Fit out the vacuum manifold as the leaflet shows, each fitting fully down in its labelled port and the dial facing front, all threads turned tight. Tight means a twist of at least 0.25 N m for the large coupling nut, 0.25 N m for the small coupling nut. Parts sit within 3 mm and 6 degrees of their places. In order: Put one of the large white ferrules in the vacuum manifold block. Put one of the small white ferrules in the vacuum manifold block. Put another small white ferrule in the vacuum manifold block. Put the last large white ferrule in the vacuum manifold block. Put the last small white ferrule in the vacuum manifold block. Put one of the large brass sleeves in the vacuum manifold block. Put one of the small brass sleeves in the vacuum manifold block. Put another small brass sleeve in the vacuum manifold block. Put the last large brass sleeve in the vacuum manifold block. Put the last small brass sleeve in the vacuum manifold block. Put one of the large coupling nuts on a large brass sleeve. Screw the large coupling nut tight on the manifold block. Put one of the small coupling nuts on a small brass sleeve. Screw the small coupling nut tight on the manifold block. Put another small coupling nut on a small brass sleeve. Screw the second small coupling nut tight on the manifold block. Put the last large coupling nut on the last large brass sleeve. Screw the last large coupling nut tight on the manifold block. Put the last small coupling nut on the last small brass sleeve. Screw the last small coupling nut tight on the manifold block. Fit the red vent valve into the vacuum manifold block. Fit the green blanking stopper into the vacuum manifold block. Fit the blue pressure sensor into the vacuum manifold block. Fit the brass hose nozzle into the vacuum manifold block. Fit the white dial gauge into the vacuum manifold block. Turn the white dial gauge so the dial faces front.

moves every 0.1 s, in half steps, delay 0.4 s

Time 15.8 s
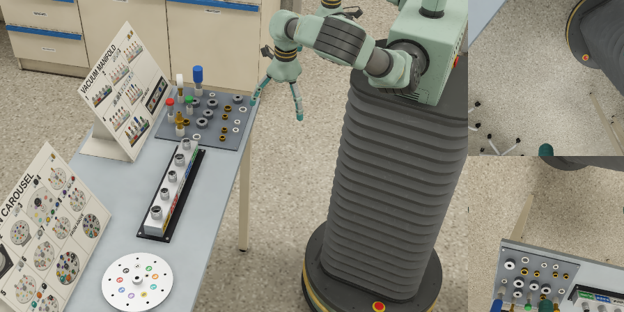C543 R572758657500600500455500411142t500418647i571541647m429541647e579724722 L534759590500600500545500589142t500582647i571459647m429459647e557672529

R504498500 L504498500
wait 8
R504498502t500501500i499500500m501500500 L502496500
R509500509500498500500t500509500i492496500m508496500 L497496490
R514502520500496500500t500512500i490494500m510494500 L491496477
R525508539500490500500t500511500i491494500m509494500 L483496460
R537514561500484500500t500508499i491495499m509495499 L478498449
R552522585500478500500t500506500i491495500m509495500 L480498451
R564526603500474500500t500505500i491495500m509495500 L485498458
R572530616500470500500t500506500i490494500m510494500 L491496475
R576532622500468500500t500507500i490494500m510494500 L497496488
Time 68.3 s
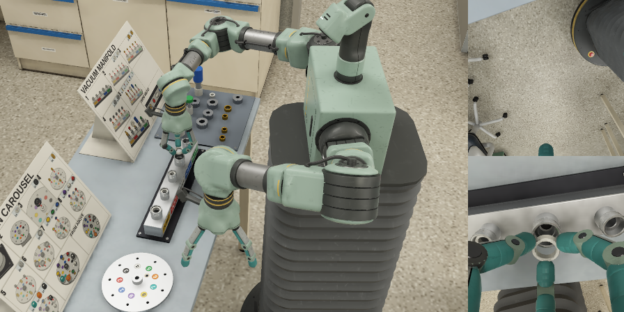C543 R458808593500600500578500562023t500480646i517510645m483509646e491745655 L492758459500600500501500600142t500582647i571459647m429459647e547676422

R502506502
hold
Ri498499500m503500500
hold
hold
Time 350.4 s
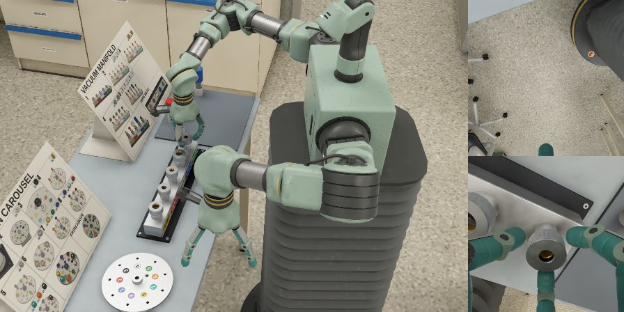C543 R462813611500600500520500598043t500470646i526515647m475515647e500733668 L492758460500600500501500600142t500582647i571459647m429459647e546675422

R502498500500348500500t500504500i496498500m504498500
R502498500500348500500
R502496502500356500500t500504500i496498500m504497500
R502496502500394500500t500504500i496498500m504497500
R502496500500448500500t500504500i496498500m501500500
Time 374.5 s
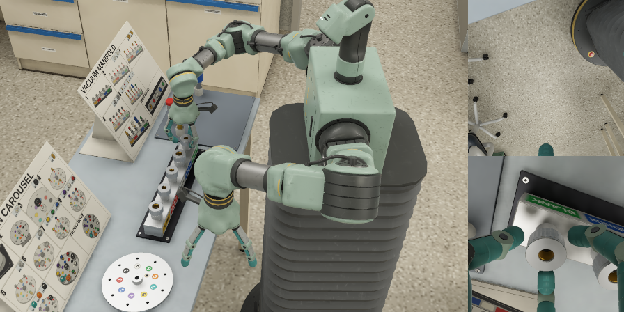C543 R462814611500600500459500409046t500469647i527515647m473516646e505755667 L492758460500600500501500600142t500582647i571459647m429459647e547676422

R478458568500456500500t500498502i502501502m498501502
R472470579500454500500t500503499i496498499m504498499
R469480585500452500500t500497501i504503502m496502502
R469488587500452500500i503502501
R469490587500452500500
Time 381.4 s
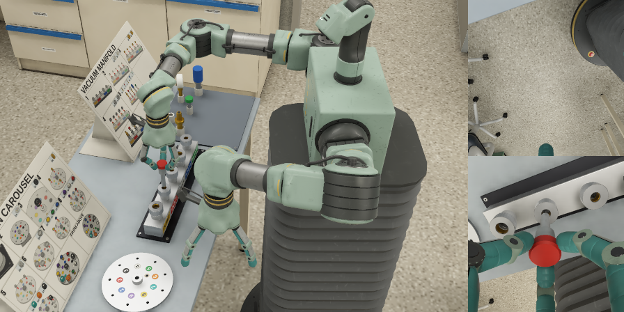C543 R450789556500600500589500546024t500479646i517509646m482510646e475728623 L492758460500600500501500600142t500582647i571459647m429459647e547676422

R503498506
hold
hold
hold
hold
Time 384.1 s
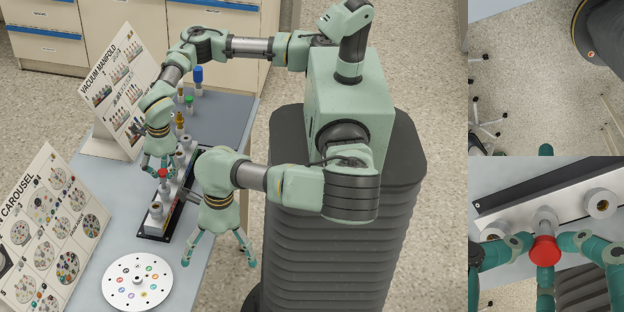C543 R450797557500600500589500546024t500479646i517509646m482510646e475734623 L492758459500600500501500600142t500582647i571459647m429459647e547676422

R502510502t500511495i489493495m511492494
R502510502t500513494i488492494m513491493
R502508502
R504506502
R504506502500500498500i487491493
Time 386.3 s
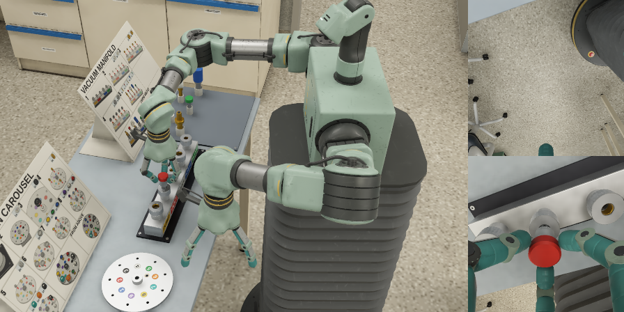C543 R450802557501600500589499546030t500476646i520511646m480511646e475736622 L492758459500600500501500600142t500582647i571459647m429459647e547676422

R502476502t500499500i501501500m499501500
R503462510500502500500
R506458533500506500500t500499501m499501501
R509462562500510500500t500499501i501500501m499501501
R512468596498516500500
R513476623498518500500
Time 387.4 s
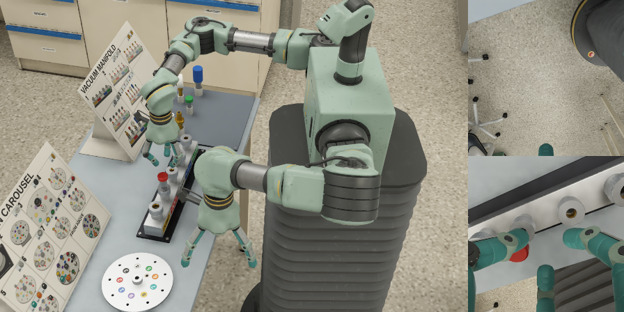C543 R451794569500600500592500540037t500473647i523513647m477513647e478731635 L492758459500600500501500600142t500582647i571459647m429459647e547676422

R518498649502522500500
R518498649502522500500
R516498649500522498500
R516498649500522498500
R516498649500522500500
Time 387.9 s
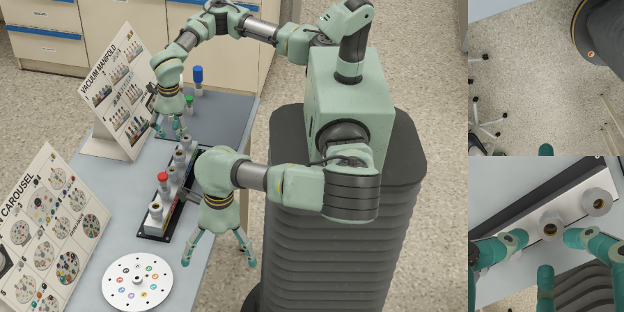C543 R454793598500600499597500525037t500473647i523513647m477513647e491730658 L492758460500600500501500600142t500582647i571459647m429459647e547676422

R516500649500522500500
R518504649502522500500
R518512647502522500500
R517520641502522500500
R514532629500520500500
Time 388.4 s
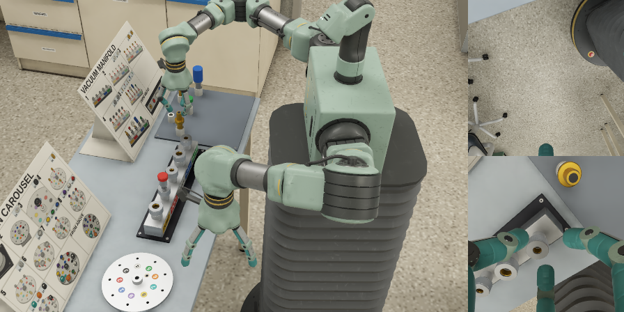C543 R457793627500600499599500510037t500473647i523513647m477513647e509729676 L492758460500600500501500600142t500582647i571459647m429459647e547676422

R513542610500518500500
R511554588500516500500
R510560564502514500500
R507560539502512500500
R504548521
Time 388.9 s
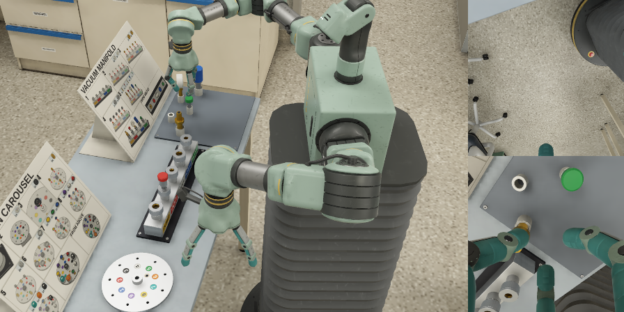C543 R460796656500600499600500495037t500473647i523513647m477513647e524730685 L492758460500600500501500600142t500582647i571459647m429459647e547676422

R503530508
hold
hold
hold
hold
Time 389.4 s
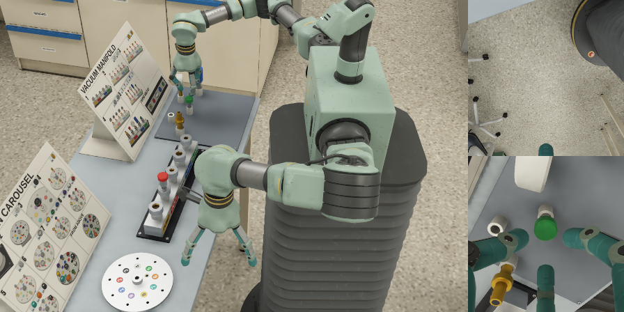C543 R462806668501600499599499487037t500473647i523513647m477513647e528734687 L492758460500600500501500600142t500582647i571459647m429459647e547676422

hold
hold
R502496496
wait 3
R500512498
R500528498500502502500
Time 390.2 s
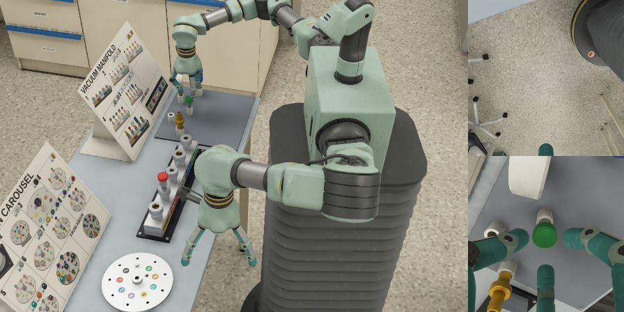C543 R462809669500600500599500485037t500473647i523513647m477513647e528735687 L492758460500600500501500600142t500582647i571459647m429459647e547676422

R500538498
R502536498t500505500i495498500m504498500
R502530498i495497500m505498500
R502522498t500505500i495497500m505498500
Rt500503499i496498498m503498499
Rt500507497i491495496m509495496
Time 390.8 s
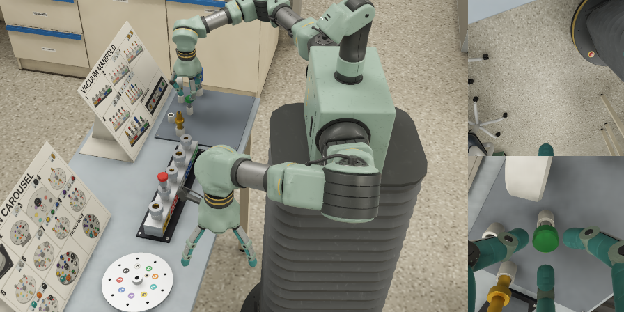C543 R461813669500600500599500485037t500473647i523513647m477513647e528736687 L492758460500600500501500600142t500582647i571459647m429459647e547676422

Rt500511495i486492493m513492493
Rt500510496i488493494m512493494
hold
hold
R502482500
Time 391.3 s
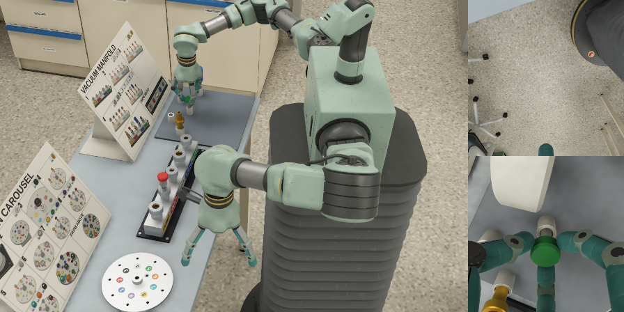C543 R461817668500600500599500485024t500480646i517510646m482510646e527738686 L492758460500600500501500600142t500582647i571459647m429459647e547676422

R502462500t500508497m511494495
R502436498500496500500
R502416496500490500500
R501406488500482500500i490494495
R503406478500476500500m510495496
R503414462500472500500
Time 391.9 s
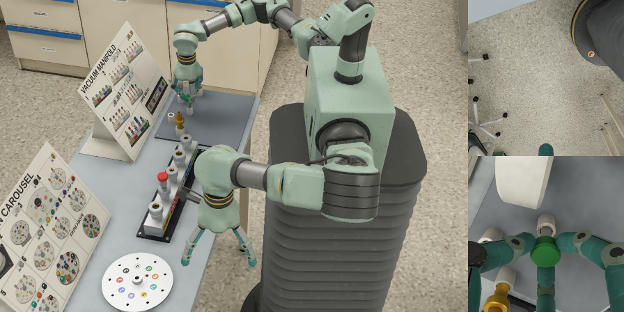C543 R461815669500600500599500485023t500480646i516509646m483510646e528738686 L492758460500600500501500600142t500582647i571459647m429459647e547676422

R505424444500470498500t500507497i491494496
R505436426500470498500
R505448412500468500500i491495496m509495496
R505460396500464500500m508495496
R504470382500462500500i491495496
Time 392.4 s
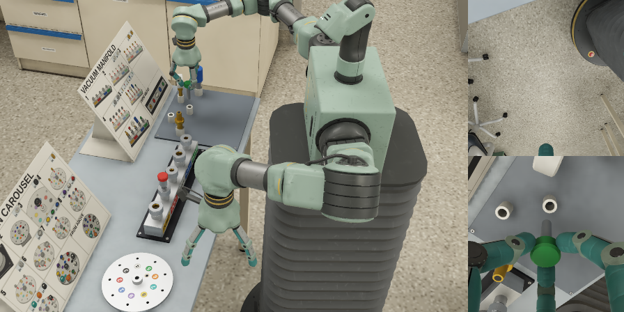C543 R461799666499600500600501496023t500481646i516509646m483510646e529732687 L492758460500600500501500600142t500582647i571459647m429459647e547676422

R506482372500460500500t500506497e434488462
R506490366500458500500i492495496
R507498364500456500500t500506498
R507504364500456500500t500507498i491495496
R507512374500460500500t500508497i490494495m510495495
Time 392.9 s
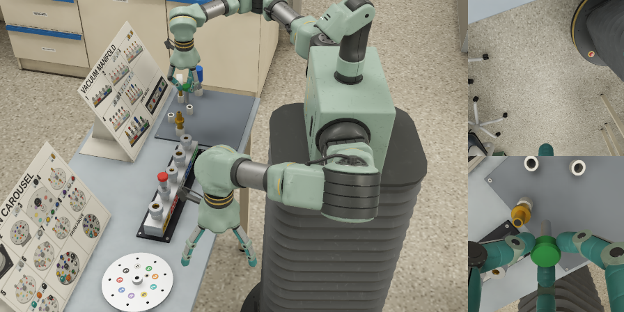C543 R462789646500600500598500522023t500480646i517510646m483510646e522728684 L492758460500600500501500600142t500582647i571459647m429459647e547676422

R506518388500464500500m509495496
R506524418498474500500t500507497i491495496m508495496
R504526448498482500500t500506497i492496496
R505520476498490500500m507496497
R503512490t500506498i493496497
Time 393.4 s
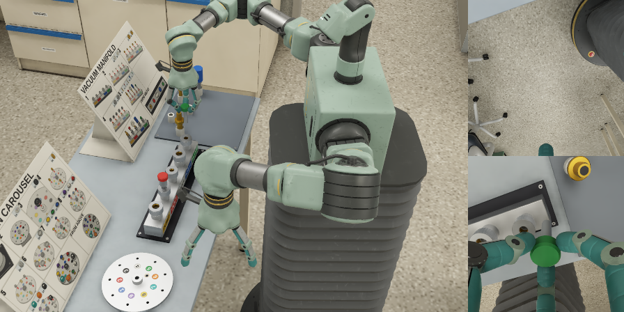C543 R462790622500600501589500546023t500480646i517509646m483510646e508728675 L492758460500600500501500600142t500582647i571459647m429459647e547676422

Ri492495496
Rt500507497i491495496m509495496
hold
Ri492495496m508496496
R502498502t500506498i492495497
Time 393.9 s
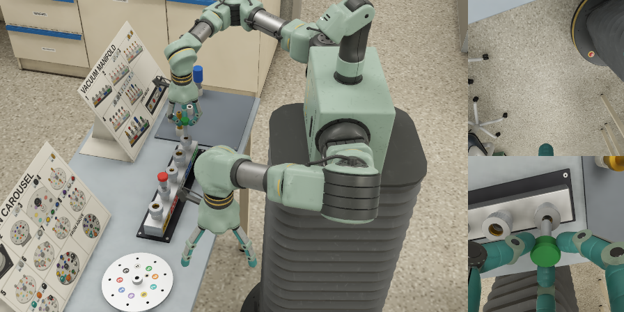C543 R462795611500600500582500557023t500480646i517510646m483510646e501730670 L492758460500600500501500600142t500582647i571459647m429459647e547676422

R501502504496500500500
R501506508494500499500i491495496
R501508508494500499500i492496496m507496497
R503510506
R504510502t500505498i493496497m506496498
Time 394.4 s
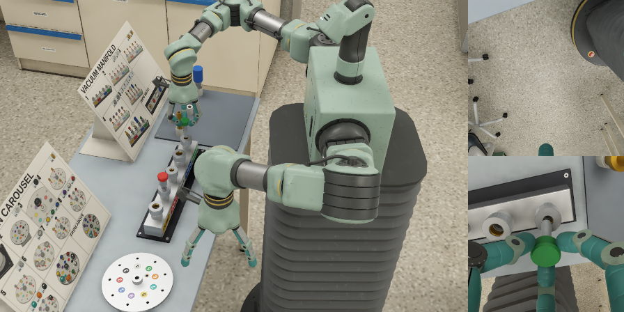C543 R462795611500600500582500558023t500480646i517509646m483510646e501730669 L492758460500600500501500600142t500582647i571459647m429459647e547676422

R502512500
R502512500i494497498m506497498
R502512500m506497497
R502512500t500504498i495497497m505497497
R502512500i495497498m504497498
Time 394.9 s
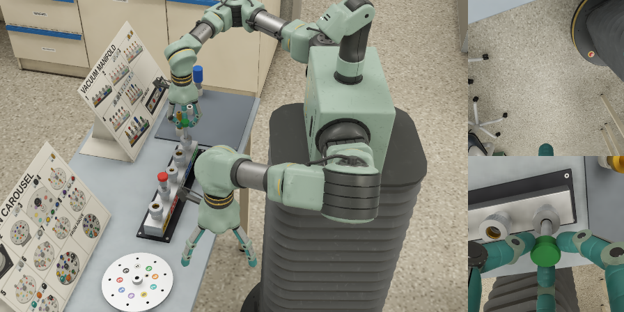C543 R462797612501600497582501558023t500480646i517510646m483510646e503732671 L492758460500600500501500600142t500582647i571459647m429459647e547676422

R502512500
R502512500t500505498i493496497m506496497
R502512500t500506497i492495496m508496496
R504512500
R504512500i492495496
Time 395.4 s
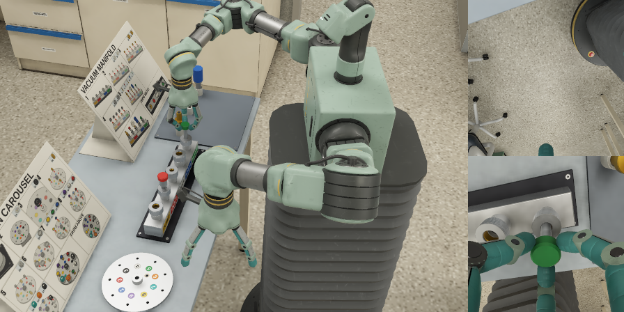C543 R462800612501600497582501558024t500480646i517510646m483510646e503734671 L492758460500600500501500600142t500582647i571459647m429459647e547676422

R504512500t500508497i490494495m509495496
R502512500t500509496i489493494m511494495
R502512500
R502510500
R502510500
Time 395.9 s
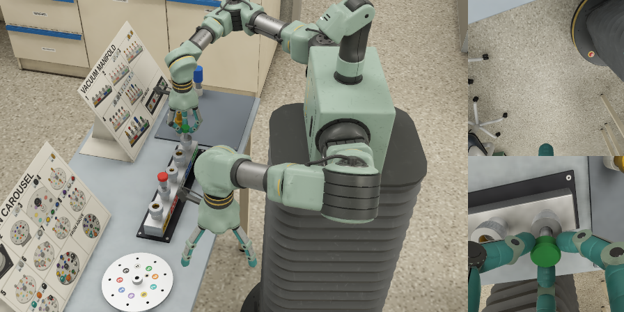C543 R462803612501600497582501558023t500480646i517509646m483510646e503735670 L492758460500600500501500600142t500582647i571459647m429459647e547676422

R502512500
R502512500
R504512500
R502512500
hold
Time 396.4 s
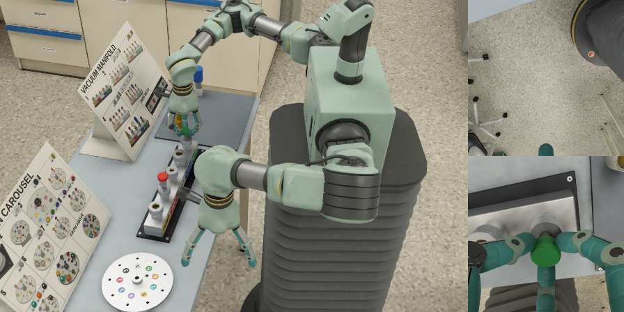C543 R462805612501600497582501558022t500481646i517509646m483510646e503737670 L492758460500600500501500600142t500582647i571459647m429459647e547676422

Ri488494495m512493495
R502498502t500510496i487493494m512493494
hold
hold
R504498500
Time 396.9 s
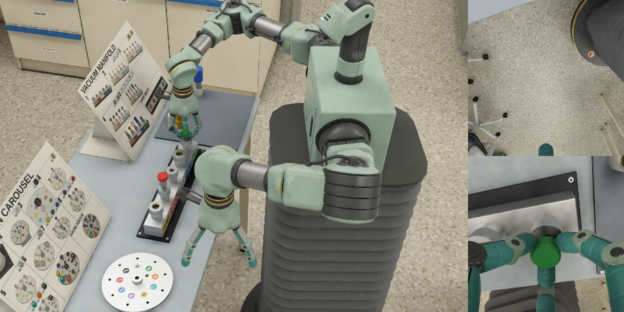C543 R462807611500600497582502558022t500481645i517509646m483510646e503738670 L492758460500600500501500600142t500582647i571459647m429459647e547676422

R504498500
hold
Rt500506498i492496497m508496497
Rt500501500i499499500m501499500
Rt500499500i501501500m499501500
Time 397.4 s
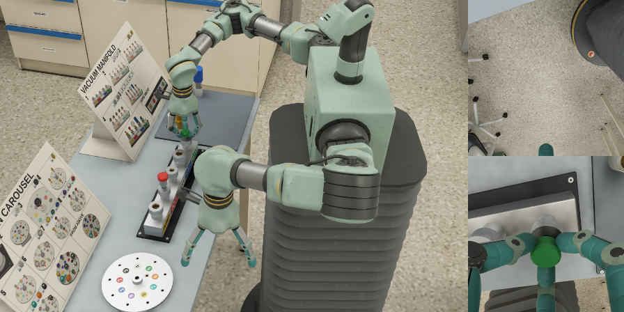C543 R462807612501600497582501558022t500481646i516510646m483510646e503738670 L492758460500600500501500600142t500582647i571459647m429459647e547676422

Rt500498500i502501500m498501500
Rt500497499i503502499m497502499
Rm498501500
Rt500498500i502501500
Rt500498501i502501501m498501501
Rt500498501
hold
R502490500i501501500
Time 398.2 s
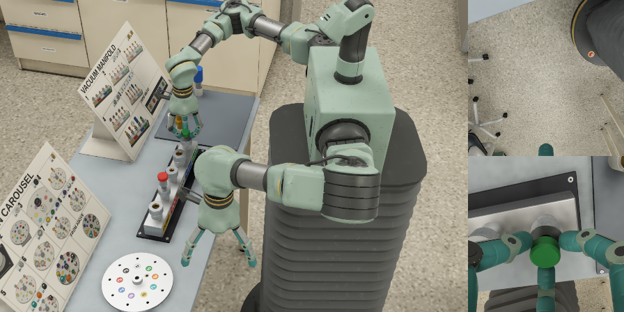C543 R462807612501600497582501558030t500477645i520511646m480512646e503738670 L492758460500600500501500600142t500582647i571459647m429459647e547676422

R502476502t500499500m499500500
R503458508500506500500t500494500i505503500m495503500
R505448525500514500500
R506446549500524500500m496502500
R506452579500534500500
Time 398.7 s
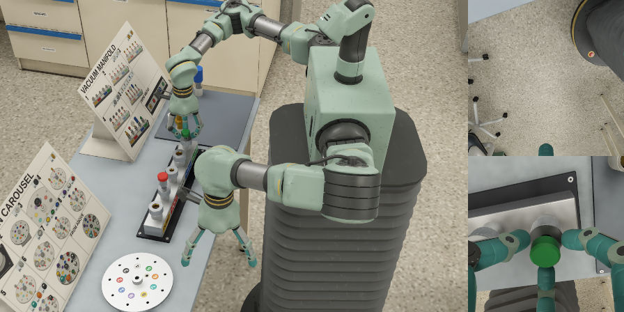C543 R462807612501600497582501558034t500475646i521512646m479513646e503738670 L492758460500600500501500600142t500582647i571459647m429459647e547676422

R509462610500542500500
R510474630502548498500
R511482640502550498500
R513490643502552498500
R511492642502552498500
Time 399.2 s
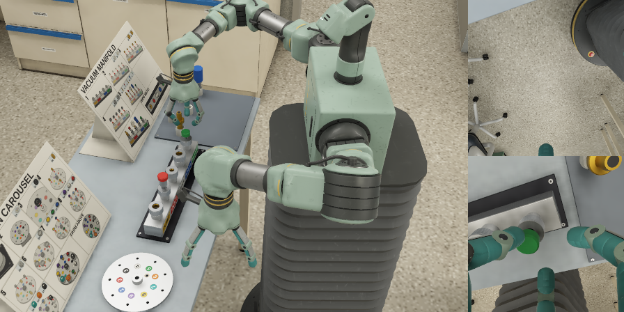C543 R463798620500600497589501546045t500469646i526515646m474515647e507733674 L492758459500600500501500600142t500582647i571459647m429459647e547676422

R511496642502552500500
R511496642502550500500
R512498645502550500500
R512498645502550500500
R512500645504552499500
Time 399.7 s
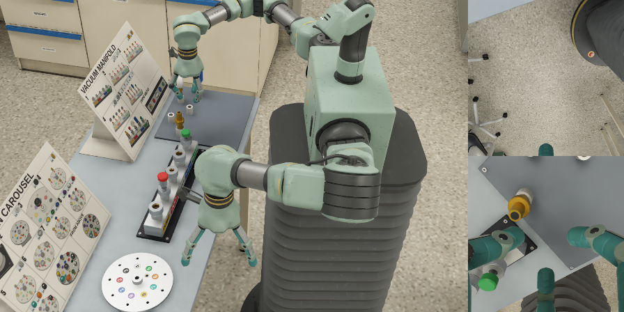C543 R465795647500600498599500513045t500469646i526515646m474515647e523731685 L492758460500600500501500600142t500582647i571459647m429459647e547676422

R511500640504550500500
R512502634504548500500
R510504618502542500500
R509508592502534500500
R507510561502524500500
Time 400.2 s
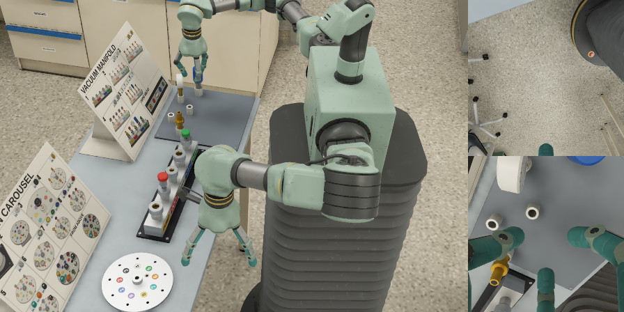C543 R466795676500600499598500478045t500469646i526515646m474515647e535731690 L492758460500600500501500600142t500582647i571459647m429459647e547676422

R504508533
hold
hold
hold
hold
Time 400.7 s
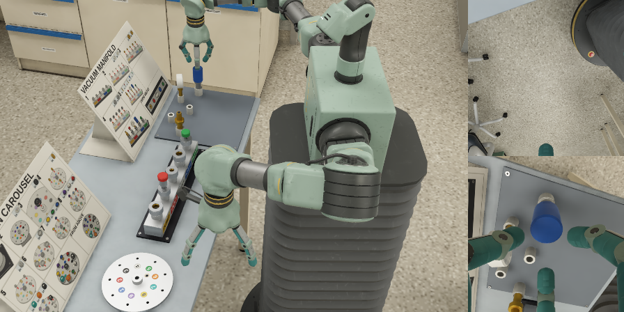C543 R468797695500600499590500456045t500469646i526515646m474515647e538731691 L492758460500600500501500600142t500582647i571459647m429459647e547676422

R502512498
R502528498
R502538498
R502540498
R502534498
R502530498t500503500i497498500m504498500
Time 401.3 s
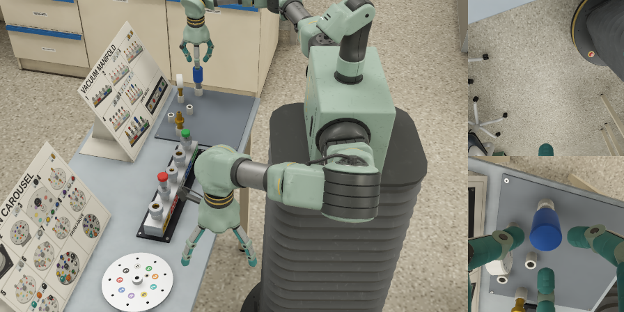C543 R468799697500600500589500453045t500469646i526515646m474515647e538732691 L492758460500600500501500600142t500582647i571459647m429459647e547676422

R502522498t500504500i496498500
R502518498t500504500i496498500m504498500
Rt500504500i496498500m504498500
Rt500501500i498499499m502498499
Rt500508498i490494496m511494496
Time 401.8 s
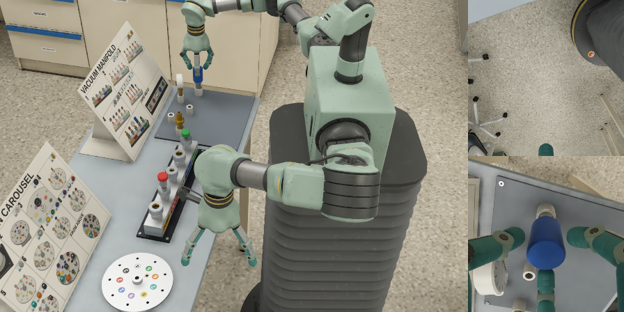C543 R468806697500600500589500454042t500471646i525515646m475514647e537734690 L492758460500600500501500600142t500582647i571459647m429459647e547676422

Rt500514494i482490491m518490491
Rt500514494i482490491m518490491
Rt500512495i484491492m516491492
Rt500511496i485491493m515491493
Rt500510496m515492493
R502494498i486492493m514492493
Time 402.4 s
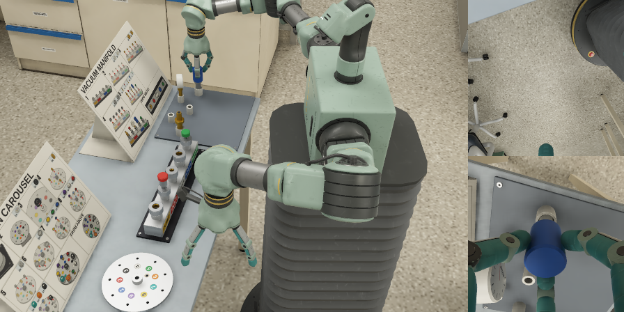C543 R468809697500600500589500453030t500476646i520512646m480511646e537735690 L492758460500600500501500600142t500582647i571459647m429459647e547676422

R502478498t500510496i486492494
R502456498i486493494m514493494
R502426496500494500500
R503404492500488500500
R502394482500480500500
R500396470500474500500
R498404453500472500500t500509496i487493494m513493494e492468497 Le496498501
R496416437500470500500
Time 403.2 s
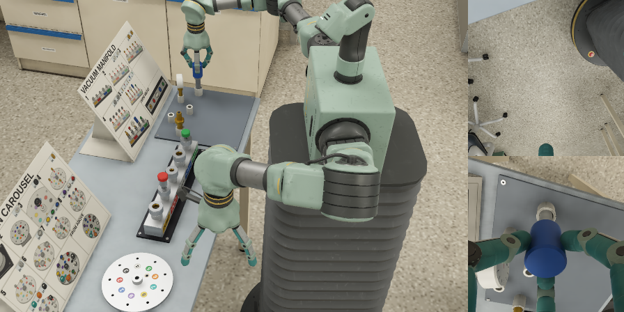C543 R468802697500600500589500455030t500476646i520512646m480511646e538734691 L492758460500600500501500600142t500582647i571459647m429459647e547676422

R496430419500470500500
R496442403500468500500
R494454386500464500500
R492464372500462500500
R491476360500460498500
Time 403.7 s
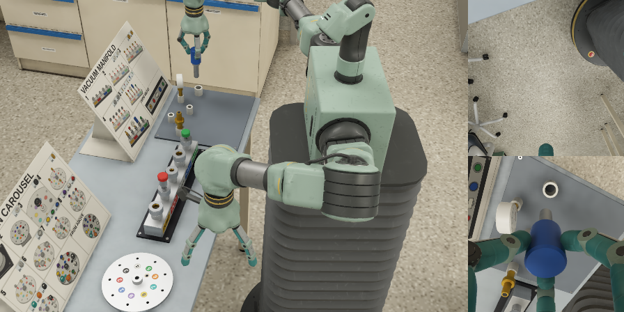C543 R467784689500600500596500471030t500476646i520512646m480511646e538728691 L492758460500600500501500600142t500582647i571459647m429459647e547676422

R490486354500458498500
R490492350500458500500
R490494350500456500500
R490496348498456500500
R492496348498456500500
